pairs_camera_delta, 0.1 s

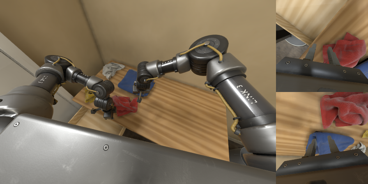R 15 10 699, -6 30 95, -100 2 -7, 38. L -184 165 669, -1 53 85, -5 -85 53, 39. Base. Head 12 56. Camera 1534, 0 -56 -83

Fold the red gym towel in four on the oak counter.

R: position x=-9 y=+1 z=+31 rotation rx=+2.6 ry=-0.4 rz=+0.9 grip=-3 | L: position x=+19 y=-9 z=+10 rotation rx=+0.9 ry=-4.5 rz=-6.6 grip=+1 | base forward=+0 left=+0 turn_left=+0.0 | head pan=+0.1 tilt=-0.2
